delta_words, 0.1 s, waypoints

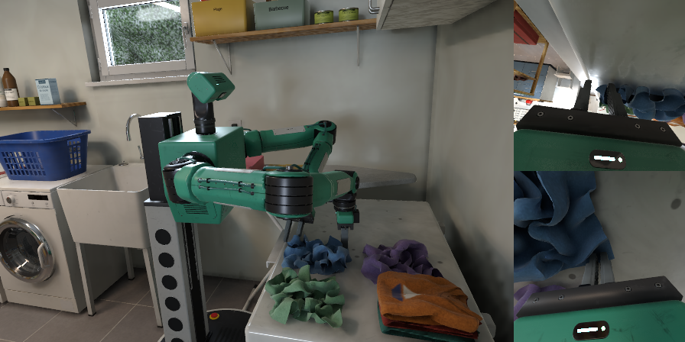R 248 538 1029, 1 100 0, 16 0 99, 5. L 82 534 1074, -32 67 -67, 90 0 -43, 27. Base. Camera 551, -2 26 97, 100 6 0

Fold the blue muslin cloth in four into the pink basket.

R down 2 tipaway 0 close 5 L right 0 tipaway 1 B500500500
